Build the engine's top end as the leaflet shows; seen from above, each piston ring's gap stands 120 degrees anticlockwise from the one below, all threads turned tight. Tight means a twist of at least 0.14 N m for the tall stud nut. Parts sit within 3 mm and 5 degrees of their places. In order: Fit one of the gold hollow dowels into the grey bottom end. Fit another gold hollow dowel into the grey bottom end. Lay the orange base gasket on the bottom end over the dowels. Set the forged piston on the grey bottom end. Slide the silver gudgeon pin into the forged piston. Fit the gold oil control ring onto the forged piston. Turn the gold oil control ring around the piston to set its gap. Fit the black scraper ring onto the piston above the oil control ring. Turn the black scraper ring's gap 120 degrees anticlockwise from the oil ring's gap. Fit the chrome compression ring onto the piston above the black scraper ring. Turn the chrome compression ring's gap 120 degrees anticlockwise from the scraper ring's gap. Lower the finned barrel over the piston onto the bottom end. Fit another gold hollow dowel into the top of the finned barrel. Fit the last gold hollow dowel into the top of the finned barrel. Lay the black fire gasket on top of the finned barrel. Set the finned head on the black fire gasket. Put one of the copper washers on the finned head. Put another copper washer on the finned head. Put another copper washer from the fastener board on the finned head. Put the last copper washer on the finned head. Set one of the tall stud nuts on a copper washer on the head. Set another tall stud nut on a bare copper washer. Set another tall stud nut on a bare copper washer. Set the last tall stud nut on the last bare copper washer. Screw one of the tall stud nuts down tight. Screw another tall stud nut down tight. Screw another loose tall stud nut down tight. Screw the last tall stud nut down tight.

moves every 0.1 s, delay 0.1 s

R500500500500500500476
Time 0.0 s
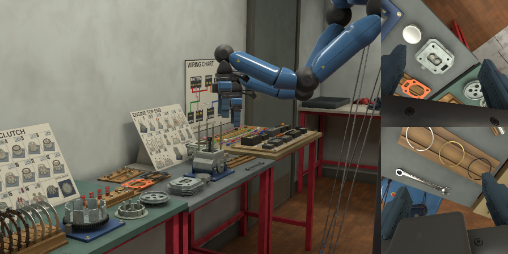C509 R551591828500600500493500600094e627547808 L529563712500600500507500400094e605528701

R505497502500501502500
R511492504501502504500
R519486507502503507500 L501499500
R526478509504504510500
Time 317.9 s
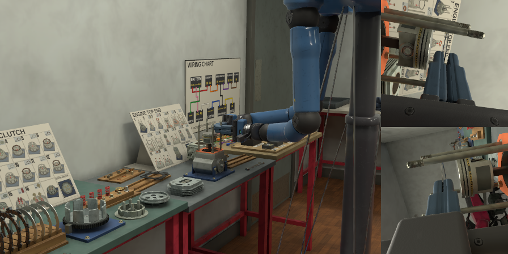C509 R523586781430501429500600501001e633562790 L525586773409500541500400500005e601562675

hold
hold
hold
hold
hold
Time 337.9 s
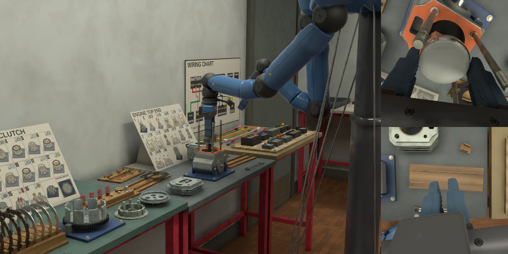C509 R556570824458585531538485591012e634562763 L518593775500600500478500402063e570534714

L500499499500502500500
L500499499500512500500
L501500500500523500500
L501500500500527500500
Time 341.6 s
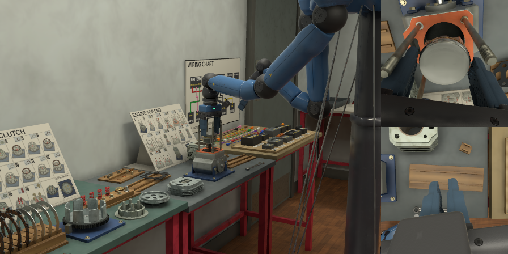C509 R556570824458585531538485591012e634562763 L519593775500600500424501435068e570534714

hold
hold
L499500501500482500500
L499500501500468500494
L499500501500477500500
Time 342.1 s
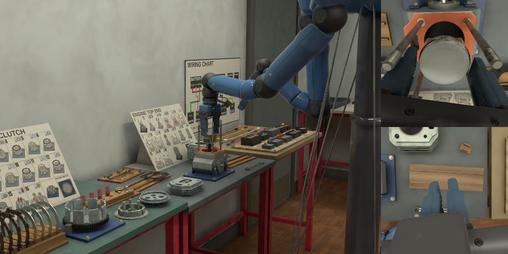C509 R556570824458585531538485591012e634562763 L518593775500600501431501427068e570534714

hold
hold
L501500500500502500500
L501500499500509500500
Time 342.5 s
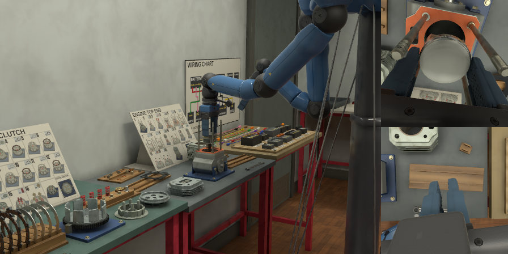C509 R556570824458585531538485591012e634562763 L518593775500600501447501415063e570534714

L501500499500516500500
L501500499500520500500
L501500499500519500500
L501500499500512500500
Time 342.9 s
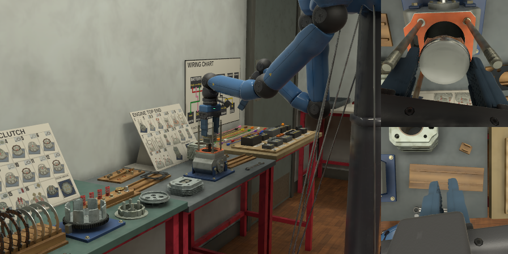C509 R556570824458585531538485591012e634562763 L518593775500600501428500430063e570534714

L501499499500503500500
L500499500500496500500
L500500500500492500500
L500499500500494500500
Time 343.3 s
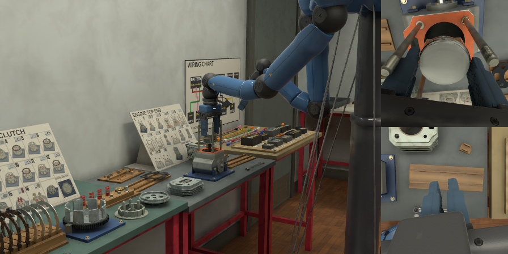C509 R556570824458585531538485591012e634562763 L518593775500600501427500432063e570534714

L500499500500497500505
L500500500
hold
hold
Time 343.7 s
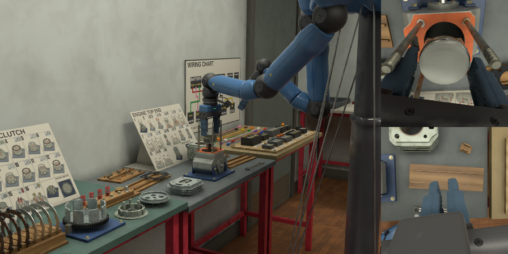C509 R556570824458585531538485591012e634562763 L519593775500600501430500429068e570534714

hold
hold
L500499501
L499499502500499500494
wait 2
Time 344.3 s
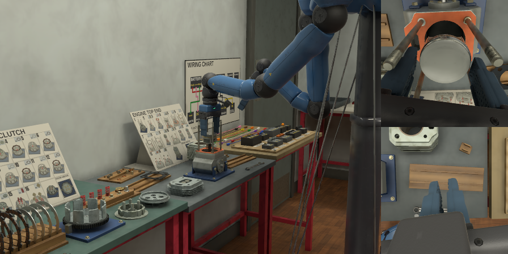C509 R556570824458585531538485591012e634562763 L518593775500600501430500428068e570534714

hold
hold
hold
hold
L501500499500505500500
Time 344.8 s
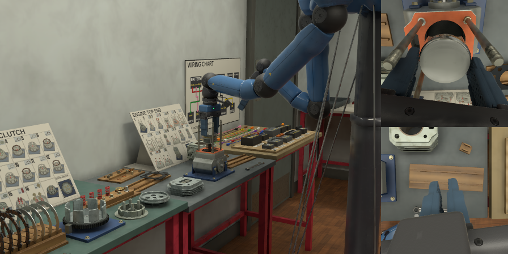C509 R556570824458585531538485591012e634562763 L518593775500600501430500428063e570534714

L502500498500510500500
L501500498500507500500
hold
L500500500500496500500
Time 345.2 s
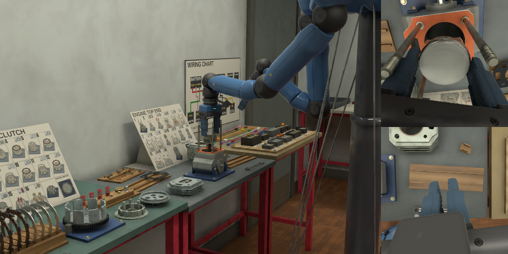C509 R556570824458585531538485591012e634562763 L519593775500600501424500435063e571535714

L500500500500492500500
L500500500500494500500
L500499500500498500505
hold
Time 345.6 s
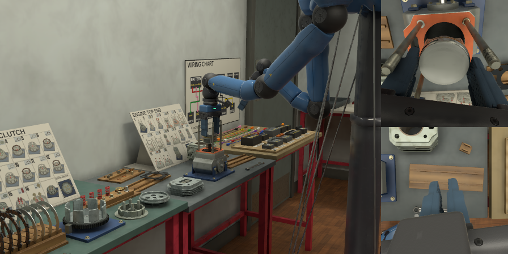C509 R556570824458585531538485591012e634562763 L519593775500600501429500429063e571534714

hold
hold
hold
hold
L500500501500495500500
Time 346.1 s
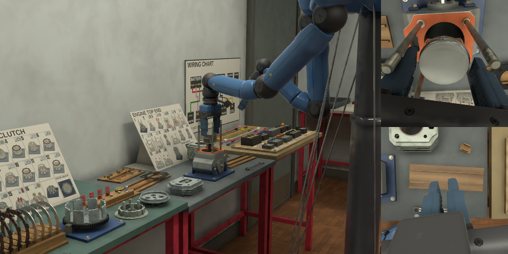C509 R556570824458585531538485591012e634562763 L519593775500600501429500429068e570534714

L499500502500492500494
L499500501500495500500
hold
hold
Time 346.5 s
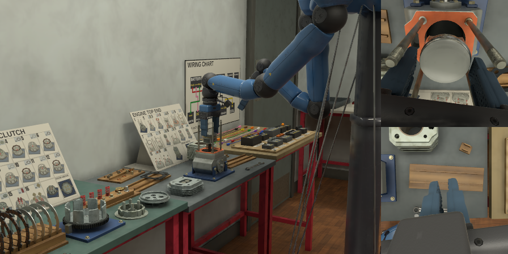C509 R556570824458585531538485591012e634562763 L518593775500600501435500424068e570534714

hold
hold
L501500500500501500500
L501500499500509500500
L502500498500515500500
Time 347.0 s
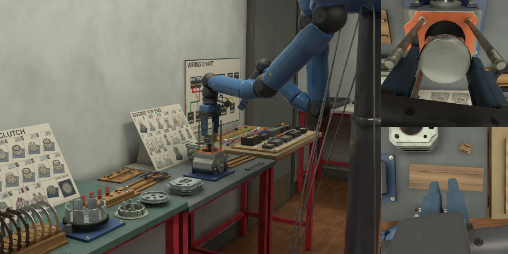C509 R556570824458585531538485591012e634562763 L518593775500600501433500426063e570534714

L501500499500511500500
hold
L500499500500496500500
L500499500500491500500
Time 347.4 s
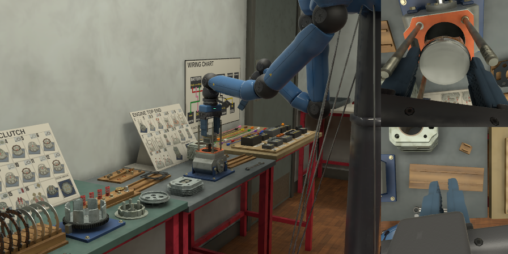C509 R556570824458585531538485591012e634562763 L519593775500600501424500435063e570534714

hold
L500500500500498500505
hold
hold
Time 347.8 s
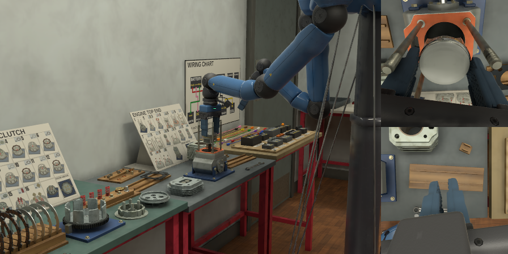C509 R556570824458585531538485591012e634562763 L519593775500600500429500429063e570534714

hold
hold
hold
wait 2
L500499500500495500500
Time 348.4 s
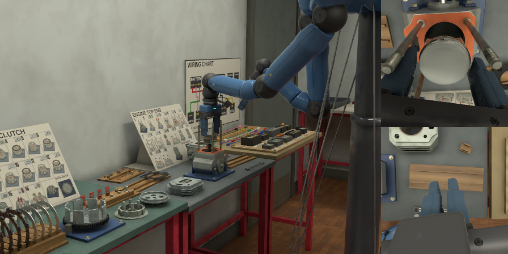C509 R556570824458585531538485591012e634562763 L519593775500600500429500429068e570534714

L499499501500491500494
hold
hold
hold
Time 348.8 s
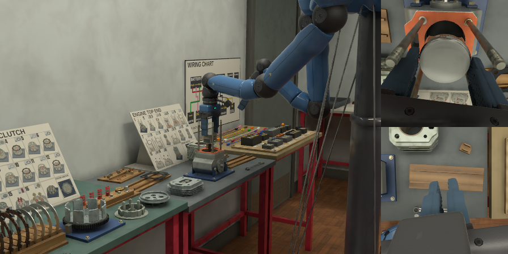C509 R556570824458585531538485591012e634562763 L518593775500600501435500424063e570534714

L500500500500501500500
L501500499500509500500
L502500498500516500500
L502500499500512500500
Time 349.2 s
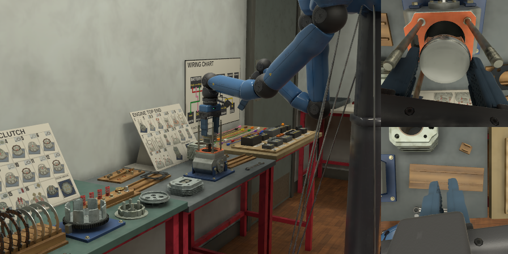C509 R556570824458585531538485591012e634562763 L518593775500600501428500430063e570534714

L501500500500503500500
L500500500500496500500
L500500500500492500500
L500500500500494500500
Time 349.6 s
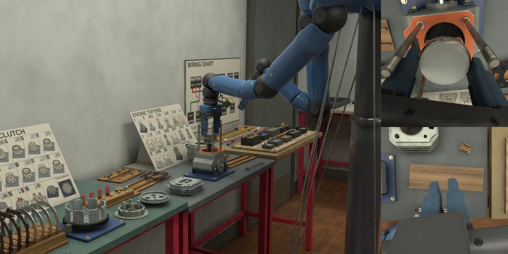C509 R556570824458585531538485591012e634562763 L519593775500600500426500433063e571534714

L500500500500498500505
hold
hold
hold
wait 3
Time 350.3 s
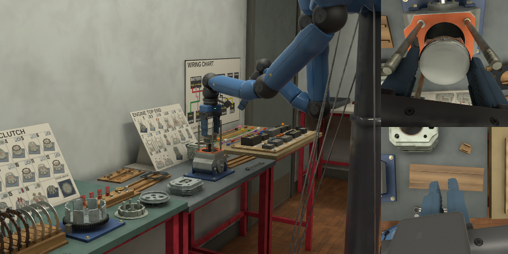C509 R556570824458585531538485591012e634562763 L519593775500600500429500429063e571534714

hold
hold
hold
L500499501500495500500
L499499501500492500494
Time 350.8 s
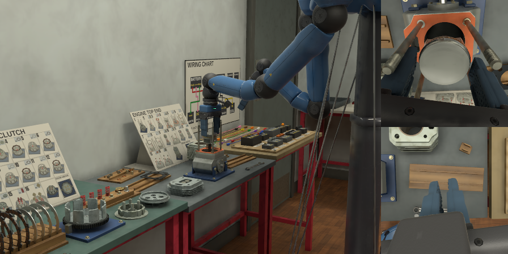C509 R556570824458585531538485591012e634562763 L519593775500600500430500429068e571534714

L499500501500495500500
hold
hold
L500499499500501500500
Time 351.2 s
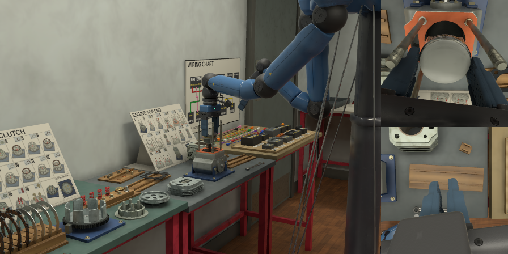C509 R556570824458585531538485591012e634562763 L518593775500600500435500424063e570534714

L501499499500509500500
L502500499500515500500
L502500499500511500500
hold
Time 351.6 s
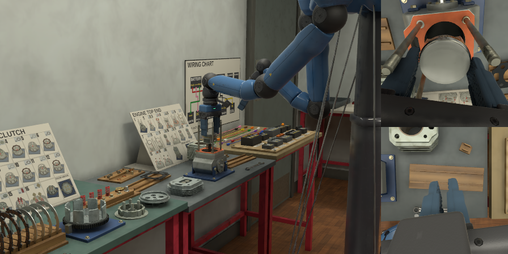C509 R556570824458585531538485591012e634562763 L518593775500600500426500433063e570534714

L501500500500496500500
L500500500500492500500
L500500500500494500500
L500499500500498500505
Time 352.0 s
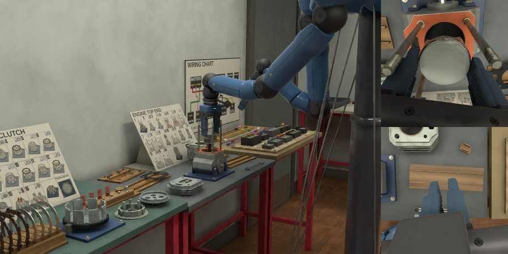C509 R556570824458585531538485591012e634562763 L519593775500600500429500430063e571534714

hold
hold
hold
hold
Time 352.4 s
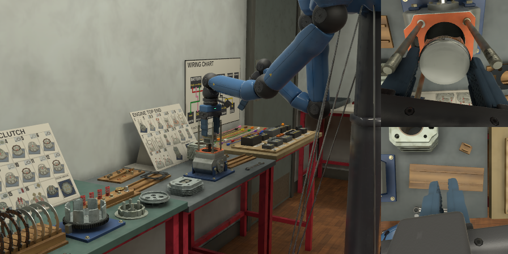C509 R556570824458585531538485591012e634562763 L519593775500600500429500429063e571534714

hold
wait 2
L500500500500497500500
L499500501500494500494
hold
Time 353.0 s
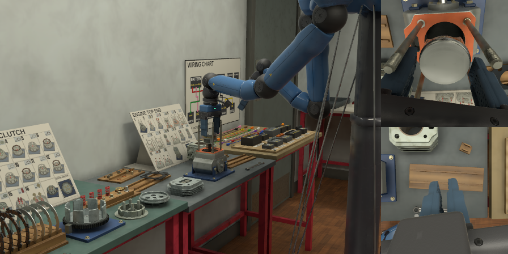C509 R556570824458585531538485591012e634562763 L519593775500600500430500428068e571534714

hold
hold
hold
hold
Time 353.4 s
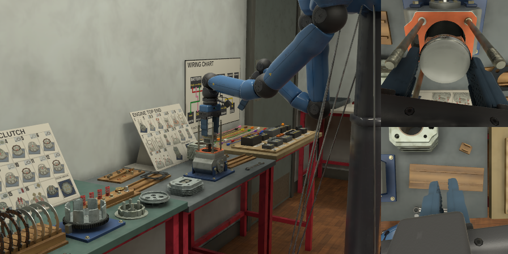C509 R556570824458585531538485591012e634562763 L518593775500600500433500426063e570534714

L500500500500501500500
L501500499500507500500
L502500498500513500500
L501500498500510500500
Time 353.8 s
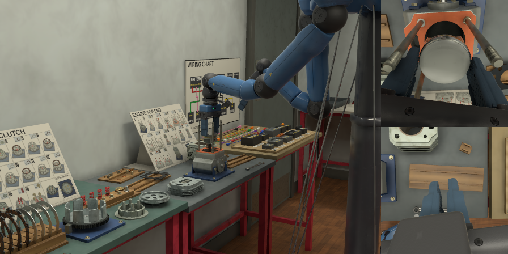C509 R556570824458585531538485591012e634562763 L518593775500600500428500431063e570534714

L501500499500502500500
L500499500500495500500
L500499500500492500500
L500499500500494500500
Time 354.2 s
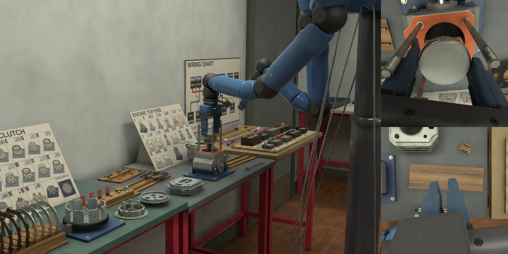C509 R556570824458585531538485591012e634562763 L519593775500600500427500432063e571535714

L500500500500498500505
hold
hold
hold
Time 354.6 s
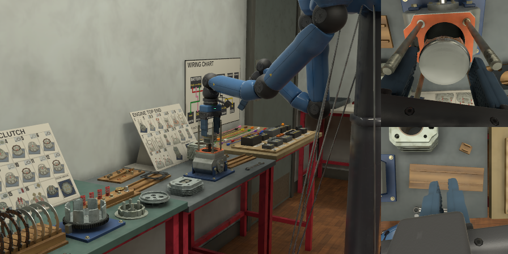C509 R556570824458585531538485591012e634562763 L519593775500600500429500429068e571535714

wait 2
L500499501500497500500
L499499501500495500494
L499500501500496500500
hold
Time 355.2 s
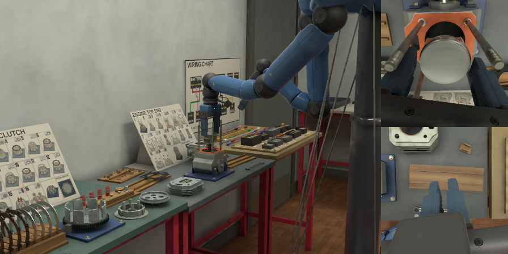C509 R556570824458585531538485591012e634562763 L518593775500600500432500427068e570534714

hold
hold
hold
L500500500500501500500
L501500499500508500500
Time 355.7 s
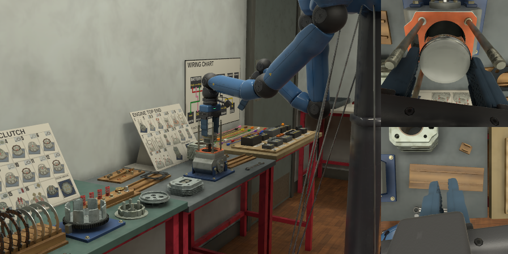C509 R556570824458585531538485591012e634562763 L518593775500600500433500426063e570534714

L502500498500513500500
L502500498500510500500
L501500499500503500500
L500499500500496500500
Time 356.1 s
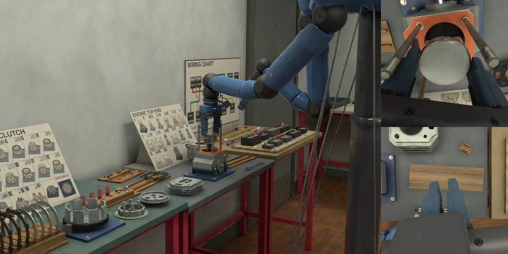C509 R556570824458585531538485591012e634562763 L519593775500600501424500435063e571535714

L500499500500492500500
L500499500500494500500
L500500500500497500505
hold
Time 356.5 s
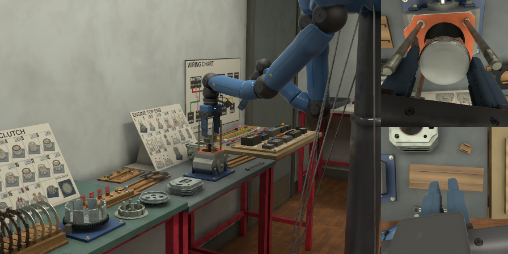C509 R556570824458585531538485591012e634562763 L519593775500600500429500429063e571535714

hold
hold
hold
hold
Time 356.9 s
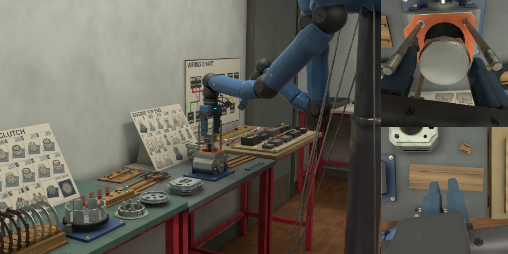C509 R556570824458585531538485591012e634562763 L519593775500600500430500429068e571535714

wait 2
L500499501500496500500
L499499501500493500494
L499500501500495500500
hold
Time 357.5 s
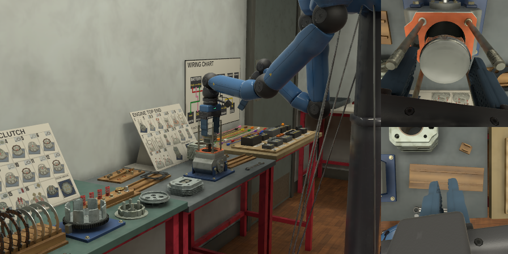C509 R556570824458585531538485591012e634562763 L518593775500600500434500425068e570534714

hold
hold
hold
hold
hold
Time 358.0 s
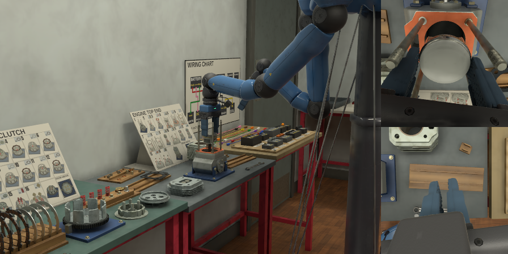C509 R556570824458585531538485591012e634562763 L518593775500600500435500424063e570534714

L500500500500501500500
L501500499500509500500
L502500498500515500500
L501500499500511500500
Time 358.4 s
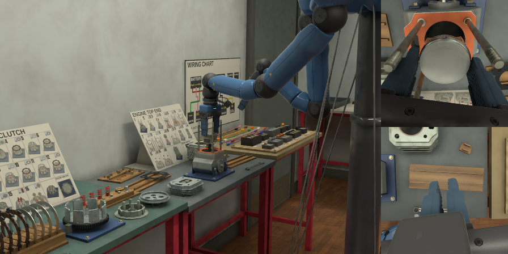C509 R556570824458585531538485591012e634562763 L519593775500600500428500430063e570534714

hold
L500499500500496500500
L500499500500492500500
L500500500500494500500
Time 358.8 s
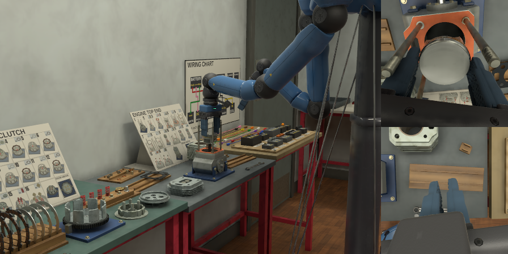C509 R556570824458585531538485591012e634562763 L519593775500600500426500433063e571535714

L500500500500497500505
hold
hold
hold
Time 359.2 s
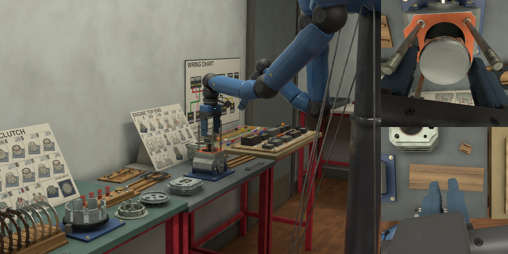C509 R556570824458585531538485591012e634562763 L519593775500600500430500429068e571534714

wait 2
L500499500500496500500
L499499501500493500494
L499500501500495500500
hold
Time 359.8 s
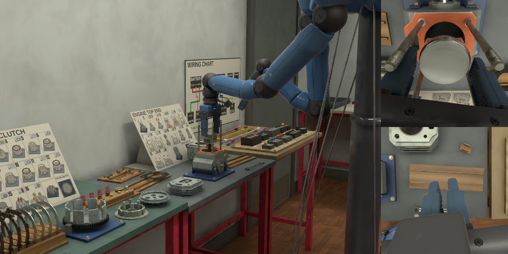C509 R556570824458585531538485591012e634562763 L518593775500600500434500425068e570534714

L500500500
hold
hold
L501500499500501500500
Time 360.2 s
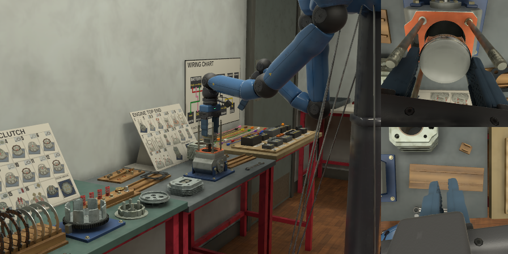C509 R556570824458585531538485591012e634562763 L518593775500600500435500424063e570534714

L501500499500509500500
L501500499500515500500
L502499499500511500500
hold
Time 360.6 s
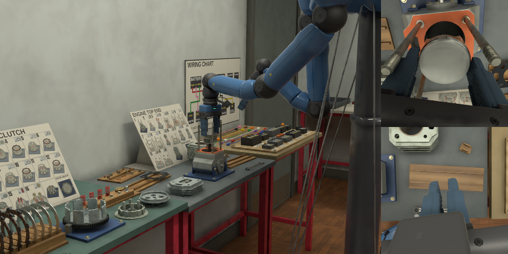C509 R556570824458585531538485591012e634562763 L518593775500600500425500434063e570534714

L501500499500496500500
L500500499500492500500
L500499500500494500500
L500499500500497500505
